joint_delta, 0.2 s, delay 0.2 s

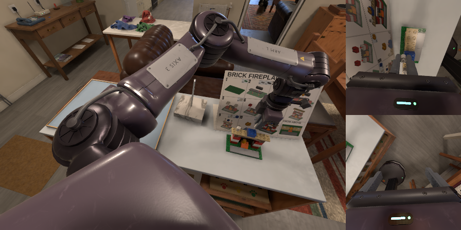R joints -23 140 34 102 -77 42 138, 472 -306 352, 3 -1 -100, -10 -100 1, 110. L joints 104 16 -118 65 -73 22 88, 600 131 142, 0 1 -100, -79 -62 0, 14. Torso joints 769. Base. Head 54 50. Camera 103 58 635, 37 52 -77, 81 -59 -1

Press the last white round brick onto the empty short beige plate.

R503502505506498501508500 L502510502511502497501486 B523453500
